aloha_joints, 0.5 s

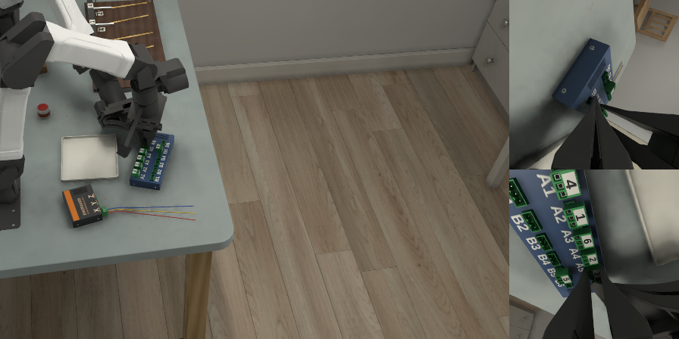R joints 12 13 106 53 77 -56, 383 -226 44, 7 25 -97, -94 35 2, 14. L joints 56 37 106 -24 77 -92, 397 -191 36, 29 -83 -47, 23 -42 88, 0. Camera 279 -1362 1248, 21 63 -75, 97 -22 9
[0.979, 0.653, 1.842, -0.420, 1.347, -1.614, 0.00, 0.215, 0.235, 1.850, 0.931, 1.342, -0.982, 0.19]

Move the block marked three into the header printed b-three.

[0.979, 0.653, 1.842, -0.418, 1.348, -1.614, 0.00, 0.214, 0.146, 1.769, 0.938, 1.338, -0.980, 0.05]
